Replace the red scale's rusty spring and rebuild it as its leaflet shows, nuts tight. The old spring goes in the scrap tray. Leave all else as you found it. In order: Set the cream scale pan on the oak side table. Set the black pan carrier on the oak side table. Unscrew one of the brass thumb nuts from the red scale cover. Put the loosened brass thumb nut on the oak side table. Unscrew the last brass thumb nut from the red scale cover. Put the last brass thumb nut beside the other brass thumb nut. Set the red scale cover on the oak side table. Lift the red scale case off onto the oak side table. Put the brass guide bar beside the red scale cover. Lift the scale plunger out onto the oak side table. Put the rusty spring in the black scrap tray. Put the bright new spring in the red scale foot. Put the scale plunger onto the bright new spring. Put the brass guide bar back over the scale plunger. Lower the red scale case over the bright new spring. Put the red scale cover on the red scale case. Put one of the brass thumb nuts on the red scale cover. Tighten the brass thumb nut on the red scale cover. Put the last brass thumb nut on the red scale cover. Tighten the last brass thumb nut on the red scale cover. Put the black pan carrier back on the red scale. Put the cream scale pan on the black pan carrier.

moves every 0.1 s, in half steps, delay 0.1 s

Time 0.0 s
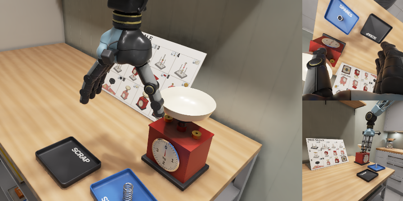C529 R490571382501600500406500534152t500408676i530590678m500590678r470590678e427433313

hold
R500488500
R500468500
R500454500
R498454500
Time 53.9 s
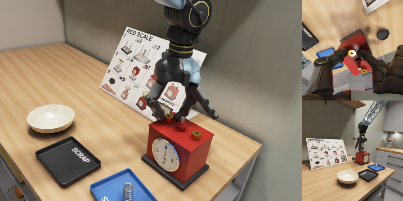C529 R522588395500600500600500510023t500475676i530625657m500521678r470621660e440453348

R502500498500466498500t500508497i500496504m500488495r500499500
R500500498500424500500t500513495i500493506m500481492r500495504e521498470
R500500500500402500500t500513495i500492506m500481492r500492506
R500498500500398500500t500514495i500492506m500480492r500492506
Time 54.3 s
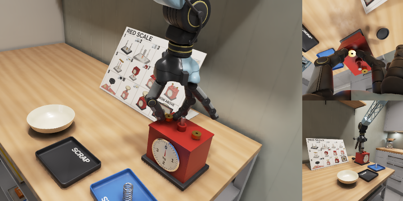C529 R522588396500600500595500530019t500476675i530622660m500519677r470620661e441453345

R500498500500398500500i500492506m500481493r500492506
R500498500500400502500i500492505r500492505
R500498498500400502500i500492505r500492505
R500500500502400500500i500492505r500492505
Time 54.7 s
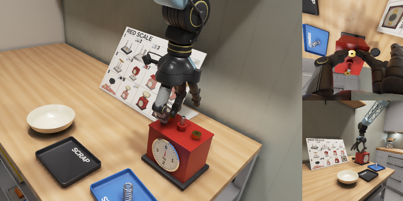C529 R521588396500600500544500590018t500477675i530610668m500518677r470609669e447453337

R500498500502412500500t500509497i500497502m500487495r500496502
R502498500500448500500t500502499i500502499m500497499r500502499
R502500500t500499500i500505497m500500499r500505497
R502500500500500500500t500499500m500501500
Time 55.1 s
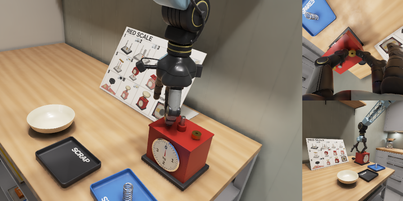C529 R521588396500600500496500600019t500476675i530606671m500519677r470604671e450453333

R502500500500514500500t500499500
R502498500500550500500t500499500m500501500
R500498500500582500500t500497500m500502500
R498498500500598500500t500498500
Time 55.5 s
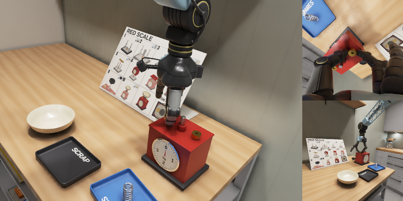C529 R522588396500600500510500600022t500475675i530610668m500520677r470609669e449453334

R500500500498598500500m500501500e481498530
R500500500498598500500i500505497m500502500r500505496
R500500498498598500500i500515489r500516488
R500498500500598498500t500503501m500498501
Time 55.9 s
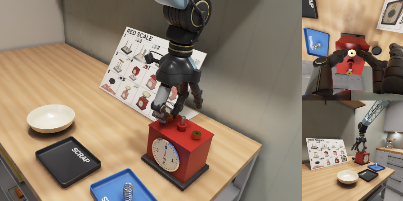C529 R522588396500600500572500570026t500473676i530611668m500522677r470610668e445453340

R500498500500598498500t500504500
R500500500500580500500t500504500m500496500
R500500500500542500500t500502499i500502498m500497499r500500499
R500500500500494500500t500507497i500499501m500490496r500497503
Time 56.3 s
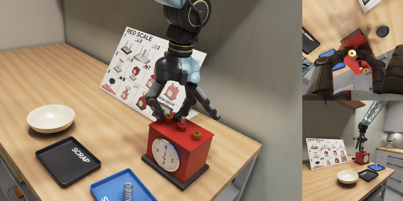C529 R522588396500600500599500511023t500475676i530622659m500521678r470625657e440453347

R500500500500442500500t500512496i500495504m500483493r500493506
R500500500500410500500t500513495i500492506m500481492r500492506
R500498500500398500500t500514495i500491507m500480492r500491507
R500498500500400500500i500492506r500492506
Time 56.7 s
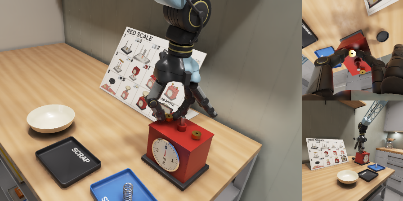C529 R522588396500600500592500539018t500476675i530617663m500518677r470618663e442452344

R500498500500400500500i500492505r500496503
R500498500502400500500i500493505
R500498500502400502500i500494504
R500498498500402502500t500513496i500494503m500483494r500499500
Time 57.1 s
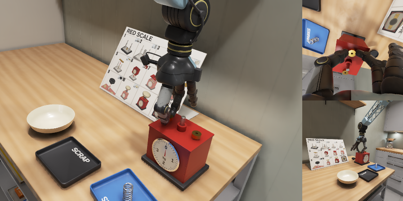C529 R522588396500600500543500590018t500477675i530608670m500518677r470608670e446453338

R500498500500430500500t500506498i500498501m500492497r500499500
Rt500499500i500504498m500499500
Rm500500499r500499501
R502500500500504500500t500499500r500498502
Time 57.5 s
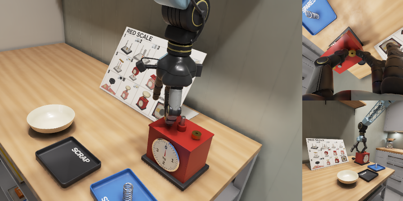C529 R521588396500600500495500600020t500476675i530605672m500519677r470607670e449453333

R502500500500530500500t500499500m500501500r500498502e498500504
R502500500500568500500t500498500m500501500r500501499
R500500500500592500500m500502500r500502499
R498500500498598500500
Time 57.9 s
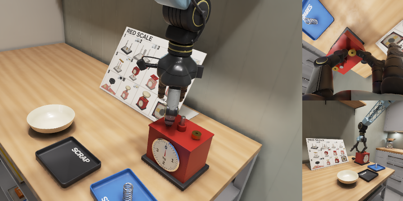C529 R522588396500600500518500598023t500474676i530608670m500520677r470605672e449453334

R498498498498598500500t500500499m500501500
R500500500500598500500t500501500i500502498m500501500r500504497
R500500500500598500500i500516487m500500501r500517486
R500500500500598500500t500503501m500498501
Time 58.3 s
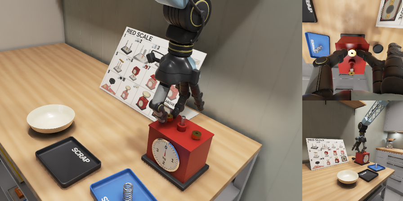C529 R522588396500600500577500563025t500474675i530608670m500522677r470608670e444452341

R500500500498594500500t500504501m500497501
R500500498498562498500t500501500m500499500
R500500500500520498500t500504498i500499501m500493497r500499501
R500500500500466500500t500509496i500493506m500485494r500495505
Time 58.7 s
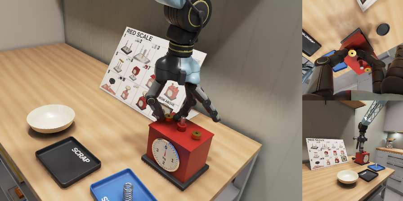C529 R522588396500600500600500507022t500475676i530624658m500521678r470624657e440453348

R500500500500424500500t500513495m500480492r500492506
R500498500500402500500i500492506r500492506
R500498500500398500500t500514495i500492506m500481492r500492506
R500498500500400502500i500492506r500492505
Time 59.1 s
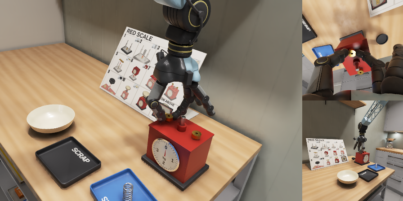C529 R522588396500600500588500547018t500476675i530617663m500518677r470616663e442452344

R500498500500400502500i500492505r500492505e528502457
R500498500502400502500i500492505r500492505
R500498500502400500500i500492505r500492505
R500498500502414500500i500492505r500492505
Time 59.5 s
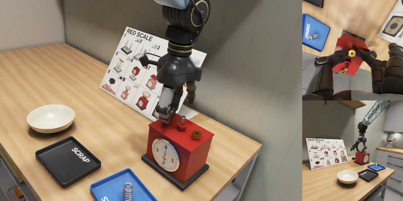C529 R522588396500600500535500594018t500477675i530607670m500518677r470608669e448453336

R500498500500450500500i500493504r500492504
R502498500500482500500i500496502r500492504
hold
Ri500498500r500496502
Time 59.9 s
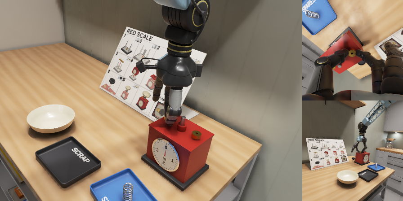C529 R521588396500600500495500600018t500477675i530599675m500518677r470598674e450453332

Rt500509497i500499500m500487495r500499500
Rt500502499i500501500m500497499r500501499
R502498500500504500500t500499500m500501500r500503499
Ri500501500
R500498500500516500500t500499500
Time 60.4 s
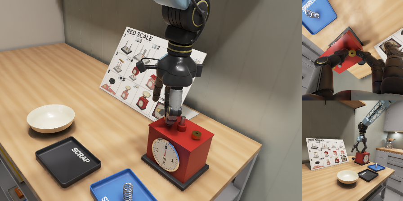C529 R522588396500600500495500600020t500476675i530600675m500520677r470596675e450453332

R500500500500550500500t500499500m500500499
R500500500500582500500t500497500m500502500
R500500500498596500500t500498500m500502500
R500498500498598500500
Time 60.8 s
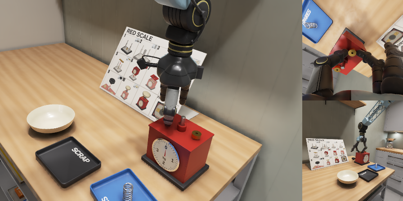C529 R522588396500600500535500594024t500474675i530599675m500521677r470598675e447453337

R500498500500598500500i500502499r500501499
R500498500500600498500i500516490m500502501r500518489
R500500498498600500500t500503501i500525482m500498501r500527482
R500500500498598500500t500504501m500497501
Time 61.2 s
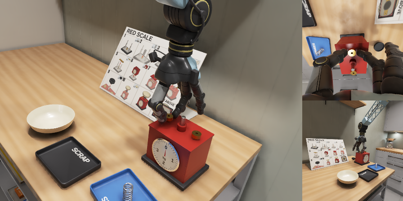C529 R522587396500600500583500556026t500473675i530603673m500522677r470601673e443452342

R500500500500580500500t500504500
R500498500500542498500t500501499m500498499r500503497
Rt500506497i500498502m500491496r500499501
R500500498500498500500t500511496i500494505m500483493r500495504
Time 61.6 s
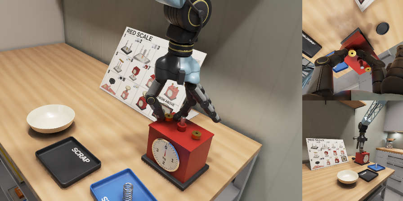C529 R522587396500600500600500505022t500475676i530624657m500520679r470624658e439452348

R500498498500496500500t500514495i500492506m500480492r500492506
R500494500i500492506r500491507
R500494500t500514495i500492506m500481492r500492506
R500492500500498500500i500492505r500492505
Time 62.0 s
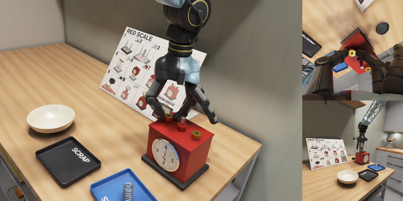C529 R522587396500600500600500506018t500477675i530616663m500518677r470616664e439452348

R500492500500478500500i500492505r500492505
R500492500500440500500i500492505m500480492r500492505
R500492500500410500500i500492504r500492505
R500494500502400502500i500492504r500492504
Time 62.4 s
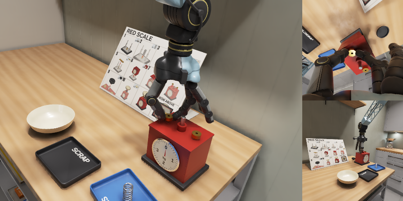C529 R522587396500600500597500525018t500477675i530607669m500518677r470606671e440452346

R500494500502398502500i500493504e528500455
R500496498500398502500
R498500500500398500500i500496503r500496502
R498500502500398500500i500495502
